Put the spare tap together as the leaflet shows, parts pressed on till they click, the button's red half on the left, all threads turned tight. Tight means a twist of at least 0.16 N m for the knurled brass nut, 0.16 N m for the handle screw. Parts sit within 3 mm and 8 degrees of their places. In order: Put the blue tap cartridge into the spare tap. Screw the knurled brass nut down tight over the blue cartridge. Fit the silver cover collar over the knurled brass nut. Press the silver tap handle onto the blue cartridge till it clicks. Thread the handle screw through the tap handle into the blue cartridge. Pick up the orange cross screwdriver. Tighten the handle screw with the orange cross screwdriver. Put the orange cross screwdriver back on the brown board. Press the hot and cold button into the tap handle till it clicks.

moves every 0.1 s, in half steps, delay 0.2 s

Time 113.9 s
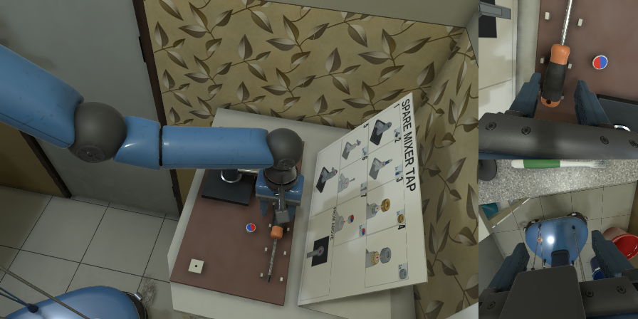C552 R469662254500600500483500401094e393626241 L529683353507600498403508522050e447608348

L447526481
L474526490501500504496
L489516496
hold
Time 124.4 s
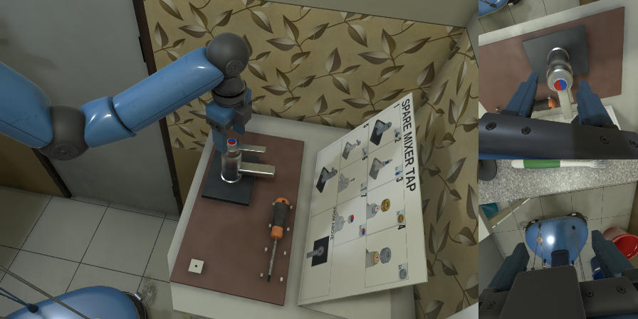C552 R469662255500600500483500401094e393626241 L500653383504600502559496580056e425620356

L396490463504500489500
L404502465502500494500
L428514475500500500500
L455520484499500504500
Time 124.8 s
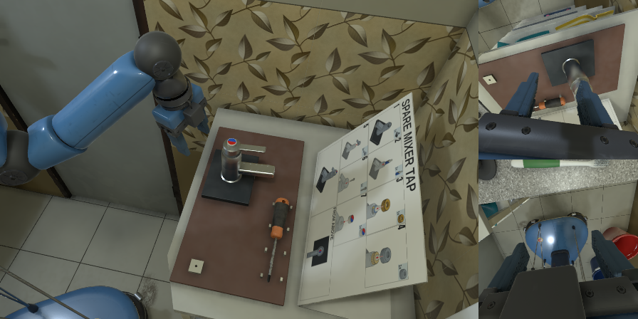C552 R468662254500600500483500401094e393626241 L479647375518598507558484580056e403628348

L479514493
hold
L500500500499500502500
hold
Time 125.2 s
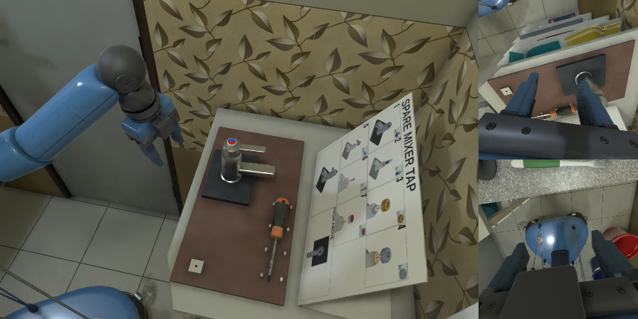C552 R469662254500600500483500401094e393626241 L468650371518598506558484580056e391629344

hold
hold
hold
hold
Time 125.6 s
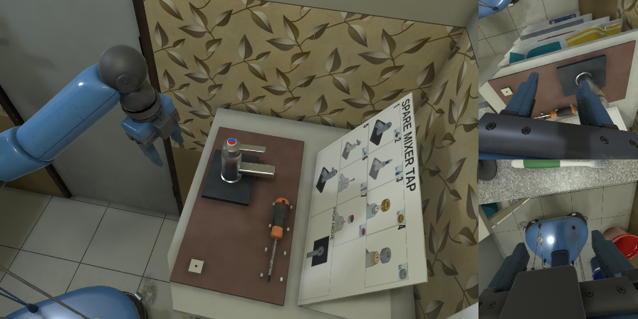C552 R469662254500600500483500401094e393626241 L468650371517598506558485580056e391629344

hold
hold
hold
hold
